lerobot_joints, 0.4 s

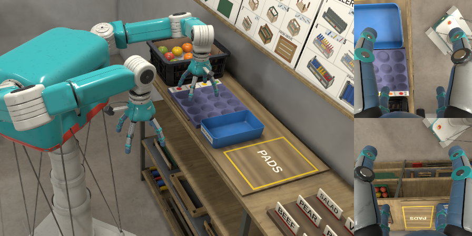R joints 111 57 -84 95 -64 92 151, 449 -177 285, 0 0 -100, 0 100 0, 126, tips 0 -73 123, 72 0 123, 0 72 123, -72 0 123. L joints 88 55 -59 93 -81 105 -32, 479 219 243, 0 0 -100, 0 -100 0, 126, tips 0 73 123, 73 0 123, 0 -73 123, -73 0 123. Torso joints 454. Base. Camera 903 -1012 1011, -31 76 -57, 91 40 4
{"right_j1.pos": 111.0, "right_j2.pos": 56.8, "right_j3.pos": -83.8, "right_j4.pos": 95.4, "right_j5.pos": -63.7, "right_j6.pos": 92.0, "right_j7.pos": 151.0, "right_grip.pos": 100, "right_thumb_x.pos": 0.0, "right_thumb_y.pos": -72.6, "right_thumb_z.pos": 123.2, "right_index_x.pos": 72.4, "right_index_y.pos": 0.0, "right_index_z.pos": 123.3, "right_middle_x.pos": 0.0, "right_middle_y.pos": 72.4, "right_middle_z.pos": 123.3, "right_ring_x.pos": -72.4, "right_ring_y.pos": 0.0, "right_ring_z.pos": 123.3, "left_j1.pos": 87.6, "left_j2.pos": 55.2, "left_j3.pos": -59.0, "left_j4.pos": 93.1, "left_j5.pos": -81.2, "left_j6.pos": 104.6, "left_j7.pos": -31.8, "left_grip.pos": 100, "left_thumb_x.pos": 0.0, "left_thumb_y.pos": 72.7, "left_thumb_z.pos": 123.1, "left_index_x.pos": 72.8, "left_index_y.pos": 0.0, "left_index_z.pos": 123.1, "left_middle_x.pos": 0.0, "left_middle_y.pos": -72.8, "left_middle_z.pos": 123.1, "left_ring_x.pos": -72.8, "left_ring_y.pos": 0.0, "left_ring_z.pos": 123.1, "t1.pos": 454.3, "forward.pos": 0.0, "left.pos": 0.0, "turn_left.pos": 0.0}

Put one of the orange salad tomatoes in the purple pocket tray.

{"right_j1.pos": 111.1, "right_j2.pos": 57.0, "right_j3.pos": -83.8, "right_j4.pos": 95.8, "right_j5.pos": -63.6, "right_j6.pos": 91.9, "right_j7.pos": 151.2, "right_grip.pos": 100, "right_thumb_x.pos": 0.0, "right_thumb_y.pos": -72.5, "right_thumb_z.pos": 123.2, "right_index_x.pos": 72.3, "right_index_y.pos": 0.0, "right_index_z.pos": 123.3, "right_middle_x.pos": 0.0, "right_middle_y.pos": 72.3, "right_middle_z.pos": 123.3, "right_ring_x.pos": -72.3, "right_ring_y.pos": 0.0, "right_ring_z.pos": 123.3, "left_j1.pos": 87.6, "left_j2.pos": 55.2, "left_j3.pos": -58.9, "left_j4.pos": 93.4, "left_j5.pos": -81.1, "left_j6.pos": 104.6, "left_j7.pos": -31.6, "left_grip.pos": 100, "left_thumb_x.pos": 0.0, "left_thumb_y.pos": 72.7, "left_thumb_z.pos": 123.1, "left_index_x.pos": 72.8, "left_index_y.pos": 0.0, "left_index_z.pos": 123.1, "left_middle_x.pos": 0.0, "left_middle_y.pos": -72.8, "left_middle_z.pos": 123.1, "left_ring_x.pos": -72.8, "left_ring_y.pos": 0.0, "left_ring_z.pos": 123.1, "t1.pos": 454.3, "forward.pos": 72.7, "left.pos": -3.6, "turn_left.pos": 10.0}
